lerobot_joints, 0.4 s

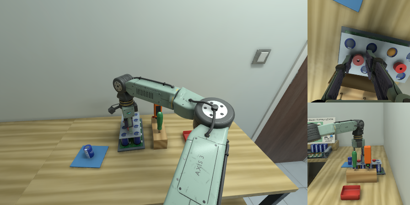R joints 53 108 -88 94 109 -90 127, 751 -35 100, 0 0 -100, 100 8 0, 35. Torso joints 599. Base. Camera 242 -24 552, 82 -23 -52, -27 -96 0
{"j1.pos": 52.7, "j2.pos": 108.4, "j3.pos": -88.3, "j4.pos": 94.1, "j5.pos": 108.6, "j6.pos": -90.3, "j7.pos": 127.2, "grip.pos": 29, "t1.pos": 599.3, "forward.pos": 0.0, "left.pos": 0.0, "turn_left.pos": 0.0}

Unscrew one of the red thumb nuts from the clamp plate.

{"j1.pos": 52.7, "j2.pos": 110.8, "j3.pos": -90.9, "j4.pos": 94.1, "j5.pos": 110.9, "j6.pos": -87.8, "j7.pos": 161.3, "grip.pos": 14, "t1.pos": 601.0, "forward.pos": -0.1, "left.pos": 0.1, "turn_left.pos": 0.0}
